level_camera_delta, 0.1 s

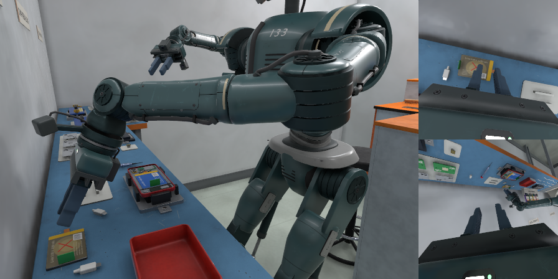R -173 32 943, -32 58 -75, 92 -1 -40, 32. L -245 241 409, -45 87 -22, -44 -1 90, 26. Base. Camera 290, -1 28 96, 100 2 0

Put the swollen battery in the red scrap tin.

L501500498 B500500500
